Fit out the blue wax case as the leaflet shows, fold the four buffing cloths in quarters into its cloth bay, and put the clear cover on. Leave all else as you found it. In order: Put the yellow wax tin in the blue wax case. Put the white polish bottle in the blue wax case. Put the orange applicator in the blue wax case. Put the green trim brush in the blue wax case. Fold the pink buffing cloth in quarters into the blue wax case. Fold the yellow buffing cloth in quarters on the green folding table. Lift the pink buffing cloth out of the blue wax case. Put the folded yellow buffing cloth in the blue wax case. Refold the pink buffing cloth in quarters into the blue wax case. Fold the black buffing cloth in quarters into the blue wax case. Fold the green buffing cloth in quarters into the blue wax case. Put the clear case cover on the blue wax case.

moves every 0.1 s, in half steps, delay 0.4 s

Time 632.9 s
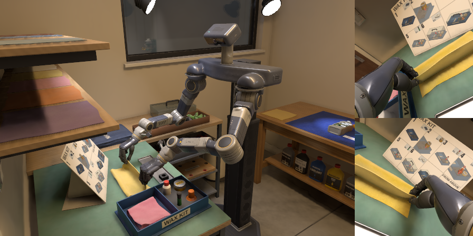C521 R423682557487596476419476446000t514540625i524550625m507552627r490543556l478542551e498650646 L457682507475597495585524547000t516460624i525450626m506452625r490457556l478458551e551619473

hold
R502502502
hold
hold
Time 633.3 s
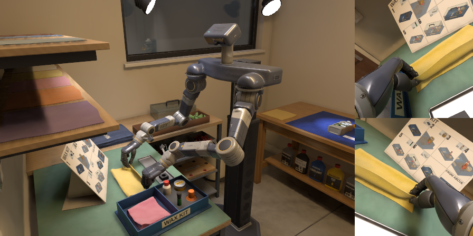C521 R424687558487596476419476447000t514540625i524550625m507552627r490543556l478542551e501651646 L458687508475597495585524547000t516460624i525450626m506452625r490457556l478458551e552622474

R506496501 L504498501
R509494504 L507498504
R511494506 L509498504
R513496509 L509498504
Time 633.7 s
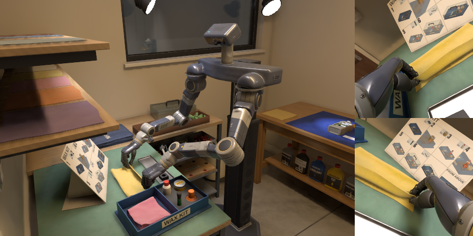C521 R424688558487596476419476447000t514540625i524550625m507552627r490543556l478542551e501650647 L458688508475597495585524547000t516460624i525450626m506452625r490457556l478458551e552622474

R511498508 L509498504
R507500505 L507498504
L504498503
hold
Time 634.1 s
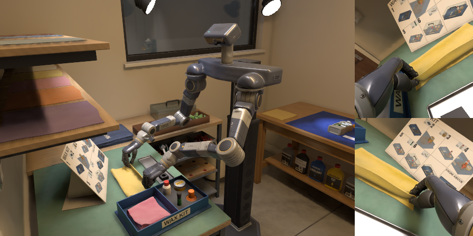C521 R426687559487596476419476447000t514540625i524550625m507552627r490543556l478542551e503651647 L459687508475597495585524547000t516460624i525450626m506452625r490457556l478458551e553622474

R502498500
hold
Rm499491495
Rt502510496i499497499m499497497r500500502l500499501 Lt500491497i498504499m500499499r500501502l500501501
Rt501496498i500511501m499508498r500498506l501497503 Lt499504499i500491501m500488500r500502506l501501503
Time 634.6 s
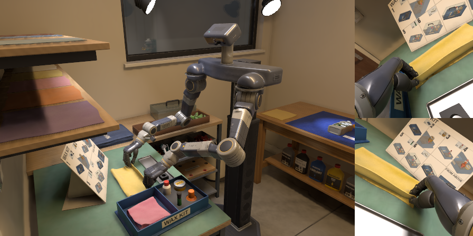C521 R427687560487596476419476447000t514540625i524550625m507552627r490543556l478542551e504651647 L460687509475597495585524547000t516460624i525450626m506452625r490457556l478458551e553623474

Rt501487499i500516500m499515499l501498507 Lt499514500i500485501m500485500r500502505l501502507
Rt501485500i500517500m500516500r500498507 Lt499516500i499484499m500482501r500501507l500501505
Rm500510500l500500504 Li499488499l500501503
Rr500500502 Lt500505500r500501503l500500502
Rt500499500r500500502l500500502 Lt500501500i500498500r500500502
Ll500500502
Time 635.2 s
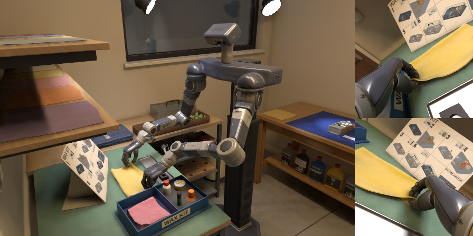C521 R427687560487596476419476447019t515530624i524564626m506565625r490540562l479539557e504651647 L460687509475597495585524547018t515470624i524437626m506437625r490459562l479460556e553623474

Rr500500501
Li500501500
hold
hold
hold
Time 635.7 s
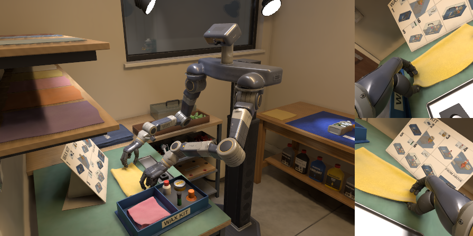C521 R427687560487596476419476447028t515525624i524569626m506569625r490540566l479539560e504651648 L460687509475597495585524547028t515475624i524432626m506431625r490459566l478461559e553623474

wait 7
Rt500505500i500493499m500496500 Lt500496500i500505500m500505500
hold
Rm500496501 Lt500496500i500506500m500505500
Rt500504500i499496500m500496500 Lt500496500i500506500m500505500
Rt500504500i499496500m500495500 Lt500496500i500506500m500505500
Rt499504500m500495500 Li500506500m500505500
Rt499504500i500496500m500495500 Lt500496500i500506500m500505500
Rt500504500i500496500m500495500 Lt500496500i500506500m500505500
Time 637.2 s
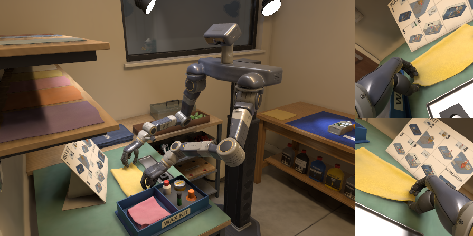C521 R427687560487596476419476447017t516531624i524562625m506564625r490540566l479539560e504651647 L460687509475597495585524547018t515470624i524439626m506437625r490459566l478461559e553623474

Rt500505500i500496500m500495500 Lt500496500i500506499m500506499
Rt500505500i500496500m500495500 Lt500496500i500507499m500506500
Rt500505500i500496500m500495500 Lt500496500m500505500
Rt500505500i500496500m500495500 Lt500495500m500505500
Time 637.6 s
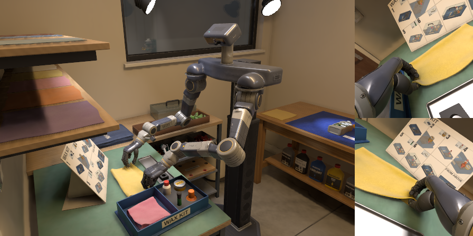C521 R427687560487596476419476447008t515535624i523558625m506558625r490540566l479539560e504651647 L460687509475597495585524547008t515466624i524445626m506443626r490459566l478461559e553623474

Rt500506500i500495500m500494500 Lt500493500m500506499
Rt500507499i500494499m500494499 Lt500495498m500503498
Rt500505498i499497499m500496498 Lt500488496i497507497m499507496r500500498l501500499
Rt501513496i498494498m499493496r500500499l500500499 Lt501482494i496510496m499509495r500500497l501500497
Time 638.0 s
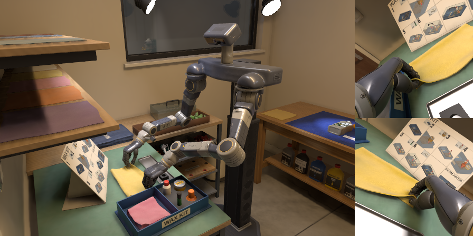C521 R427687560487596476419476447000t515539625i524553626m506553626r490540566l479539560e504651647 L460687509475597495585524547000t515464625i525450626m506448626r490459566l478461559e553623474

Rt501519494i497492497m499490495r500500497l501500497 Lt501480493m499510495
Rt502521493i498491497m499489495 Lr500500497
Rr500500497 Li497510496r500500497l501500498
Rr500500497l501500497 Lm498509496l501499498
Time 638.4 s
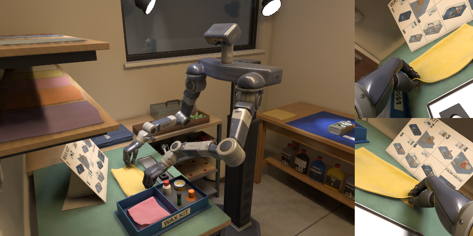C521 R427687560487596476419476447000t515538626i524551626m507551627r490540566l478539560e504651647 L460687509475597495585524547000t515464625i524451625m507450626r490459565l479461558e553623474

Rt501521493i497492497 Lr500500497l500499498
Rr500500497 Ll500500498
Rr500500497l500500498 Lr499500497l500500498
Rl500500498 Ll500499498
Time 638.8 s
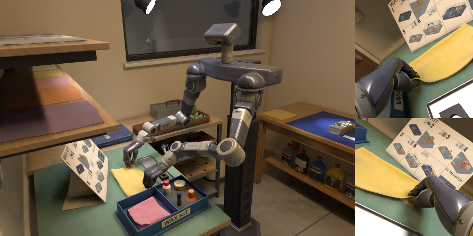C521 R427687560487596476419476447000t516539626i525550626m509552627r490540563l479539557e504651647 L460687509475597495585524547000t515463625i525451625m508450626r491460562l479461555e553623474

Rr500501498l500500498 Lr500499498
Rr500501498l500501498 Ll500499499
Lr500499499l500499499
Rr499501499 Lr499499499
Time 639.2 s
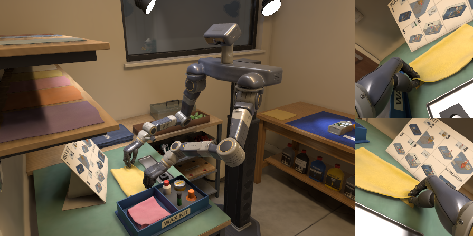C521 R427687560487596476419476447000t516539626i524550626m509552627r491540558l479540552e504651647 L460687509475597495585524547000t515463625i525451625m508451626r490459557l479459552e553623474

Rl500501499
Rr500502499 Lr500499499
Rl500501499 Lr500499499
hold
hold
Rr499501500
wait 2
R500492498 L498492498
R495484497500500498500 L495484495
R491474494502500498500 L491474494502500498500
R487468491503500496500 L485468491503500496500e484472491
R486466489503500496500 L484466491503500496500
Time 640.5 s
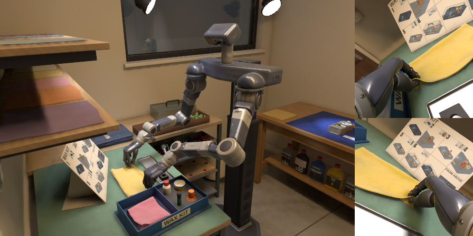C521 R427687560487596476419476447000t516539626i524550626m509552627r490543556l478542551e503651647 L460687509475597495585524547000t515463625i525451625m508451626r490457556l478458551e553622474

R484468489503500496500 L484466491503500496500
R484468491503500496500 L484466489503500495500
R484468491503500495500 L484468487503500495500
R484470489503500495500 L482470488503500495500
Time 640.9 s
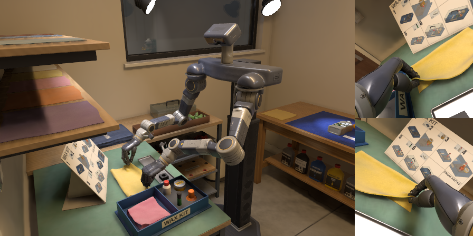C521 R424681558489597477419478446000t516539626i524550626m509552627r490543556l478542551e496649647 L457681507477597496585522548000t515463625i525451625m508451626r490457556l478458551e550618472

R484472487503500496500 L480470488503500495500
R482474486503500495500 L480472488503500495500e482470498
R482472488503500495500 L480470486505500495500e482468498
R480470488503500495500 L480470486505500495500
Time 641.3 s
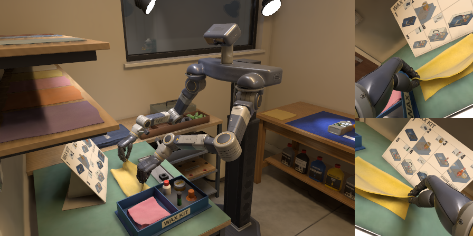C521 R420675556493598480418483446000t516539626i524550626m509552627r490543556l478542551e486644646 L453675505481598498586518548000t515463625i525451625m508451626r490457556l478458551e548612471

R480472486503500495500 L480472486503500495500t502482494
R480472486503500495500 L480472486503500495500
R480472486503500495500e459464482 L478474486503500495500
R476476485503500495500 L476478485503500495500
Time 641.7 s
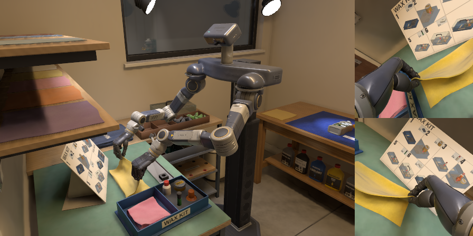C521 R416669553497598482417487445000t516539626i524550626m509552627r490543556l478542551e478638643 L449669502485599501586512549000t514463625i525451625m508451626r490457556l478458551e544606471

R475480483503500495500 L477482483503500495500
R477482483503500495500 L475482483503500495500
R477484483503500495500 L473484480503500495500
R473488482503500495500 L471488482503500495500
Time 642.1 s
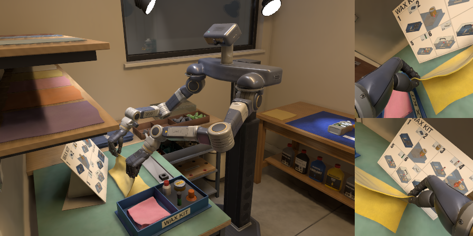C521 R410663550502599485417493445000t516539626i524550626m509552627r490543556l478542551e469631639 L443663498490599504587507549000t514463625i525451625m508451626r490457556l478458551e541602472

R473492482503500496500 L471494482503500496500e472490519
R478498488502500498500 L478498486502500498500
R487502491 L490502490
hold
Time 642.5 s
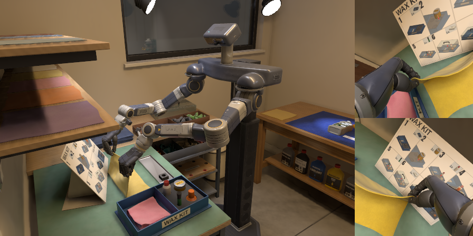C521 R405660546506599487417498445000t516539626i524550626m509552627r490543556l478542551e463626633 L438660495494600507587502549000t514463625i525451625m508451627r490457556l478458551e536600474

L502500498
hold
R502500500
R502500500
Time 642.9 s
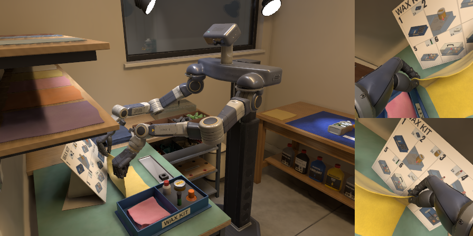C521 R401660544508599489417501445000t516539626i524550626m509552627r490543556l478542551e461623630 L433660492496600508587500549000t514463625i525451625m508451627r490457556l478458551e534599476

hold
hold
hold
hold
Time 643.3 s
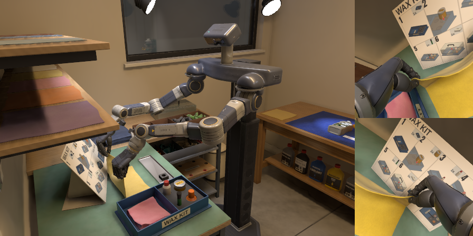C521 R401661544508599488417500445000t516539626i524550626m509552627r490543556l478542551e461623630 L433660492496600508587500549000t514463625i525451625m508451627r490457556l478458551e534599476

hold
R507504504 L507504504500500502500
R513510507498500502500 L513510509497500504500
R516516509497500505500 L518516510497500504500
R520520512497500505500 L522520512497500505500
R522522512497500505500 L524524513497500505500
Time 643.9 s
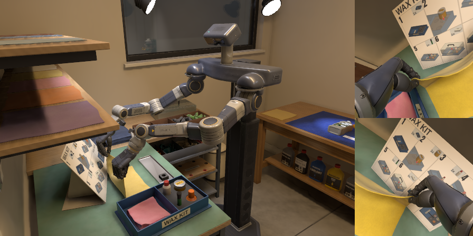C521 R401661544508599488417500445000t516539626i524550626m509552627r490543556l478542551e462624630 L433661492495600508587500549000t514463625i525451625m508451627r490457556l478458551e534600476

R522522514497500505500e522522521 L522522512497500505500
R522522512497500505500e520520520 L520520510497500505500
R520520512497500505500 L520522510497500505500
R520520512497500505500 L522522512497500505500
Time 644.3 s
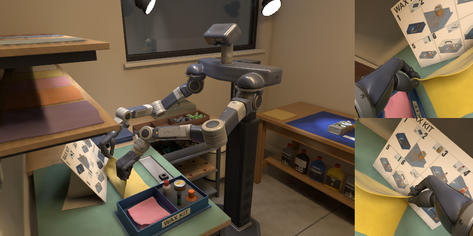C521 R405666547504599486417495445000t516539626i524550626m509552627r490543556l478542551e466629634 L438666495491599505587505549000t514463625i525451625m508451627r490457556l478458551e537603474

R520520512497500505500 L524522515497500505500e511514498
R522522512497500505500 L524522513497500505500e511514498
R522522514496500507500 L524522513496500507500e513518498
R524524515496500507500 L524522513496500507500
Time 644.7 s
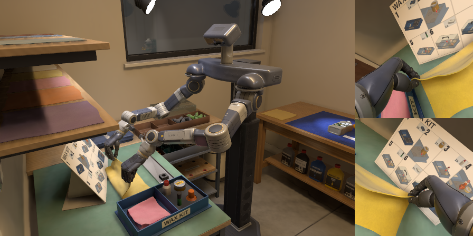C521 R409670549500599483417491445000t516539626i524550626m509552627r490543556l478542551e471634639 L441670497488599503587510549000t514463625i525451625m508451627r490457556l478458551e540607473

R524522515497500505500 L524522513497500505500
R522520512497500505500 L522522512495500505500
R520520512497500505500 L520520512495500505500
R520520512497500505500 L522518512497500505500
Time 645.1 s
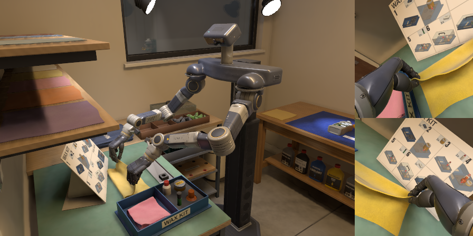C521 R413675552495598481418485445000t516539626i524550626m509552627r490543556l478542551e479640642 L446675500482598500586515549000t514463625i525451625m508451626r490457556l478458551e544610472

R522520514497500505500 L524520513497500505500
R524520515497500505500 L524520513497500505500
R524522513497500504500 L524522513497500504500
R522522512498500502500 L522522512499500504500e509516504
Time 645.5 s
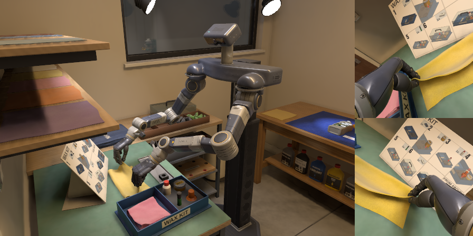C521 R417681555490597478418480446000t516539626i524550626m509552628r490543556l478542551e488646644 L450680503478598497585521548000t514463625i525451625m508451626r490457556l478458551e547615473

R518518512498500502500 L520520512
R515514509500500502500 L516516509498500502500
R513510507e511502504 L513510507
hold
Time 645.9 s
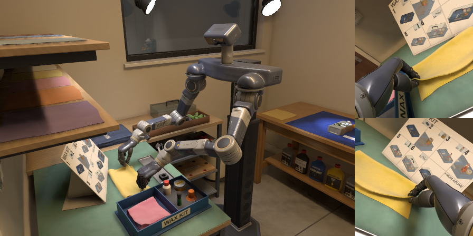C521 R422685558488596476419477447000t516539626i524550626m509552628r490543556l478542551e497650645 L455685505475597496584524548000t514463625i525452625m508451626r490457556l478458551e550620474

L504500501
hold
hold
R505500503 L504498501
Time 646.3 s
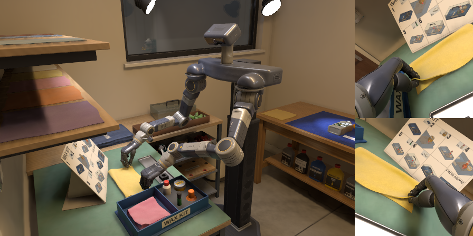C521 R424687559487596476419476447000t516539626i524550626m509552628r490543556l478542551e501651646 L457687507475597494584525548000t514463625i525452625m508451626r490457556l478458551e552622474

R509498506 L505498503
R509498504 L507500504
R507498504 L507500504
hold
hold
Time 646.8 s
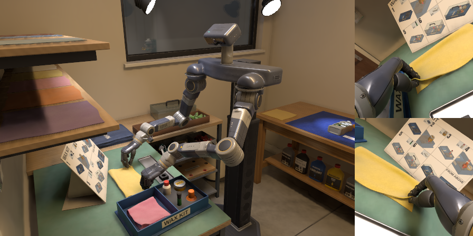C521 R424687559487596476419476447000t516539626i524550626m509552628r490543556l478542551e502651646 L457687507475597495584525548000t514463625i525452625m508451626r490457556l478458551e552622474

hold
Rt501518494i498494498m497491495l500500501 Lt502485495i497506498m498506496r500500501
Rt500504497i500506501m498501497r500498504l501498502 Lt501496497i500493501m499495498r500501502l500500502
Rt500489499i500515501m498513498r501496506l501498505 Lt501509499i500484501m500483499r500502505l501502503
Rt500484498i500515499m499518499r500498505l501498507 Lt501513500i500482501m499484500r500502508l501503507
Rt500483499i500517498m499517499l500499506 Lt500515500i499483499m499483500r500501507
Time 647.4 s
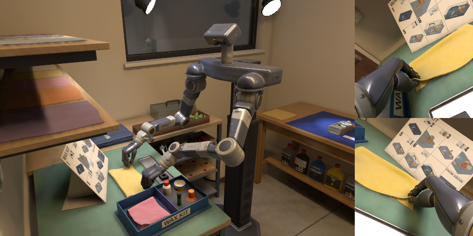C521 R425687559487596476419476447000t515539626i524550626m509552628r490543556l478542551e502651646 L458687507475597495584525548000t514463625i525451625m508451626r490457556l478458551e552623474

Rt500491500i500510499m499508500r500500502 Lt500508500m499492500
Rt500497500r500500502 Lr500500502l500500502
Rr500500502
Rr500500502
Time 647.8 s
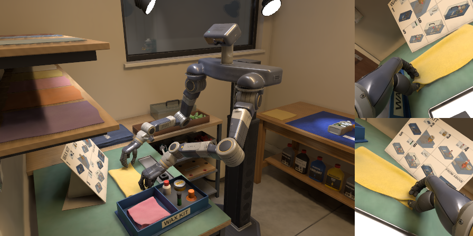C521 R425687559487596476419476447026t515526624i524565625m507568626r490540562l479539558e502651646 L458687507475597495584525548025t515474624i524434626m507433625r490460564l479461557e552623474

Rr500500502
hold
hold
hold
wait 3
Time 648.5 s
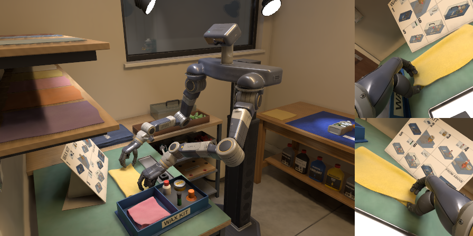C521 R425687559487596476419476447033t515523624i524571626m506571625r490540566l478539559e502651646 L458687507475597495584525548033t515477624i524429626m506429625r490460566l479461559e552623474

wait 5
R507498505 L507496504
R511494508 L513494505
R512490511 L515492507
R513488509 L515490507
R509486508 L511486504
R507484507 L510482502
R505482507 L508480500
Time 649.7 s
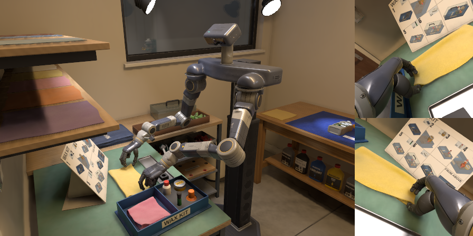C521 R427686561487596476419476447033t515523624i524571626m506571625r490540566l478539559e504652647 L460686508475597494584525548033t515477624i524429626m506429625r490460566l479461559e553623474

R505482507 L506482501e500488492
R503484507 L506484501e497488493
R503490505 L506488501
R504492503
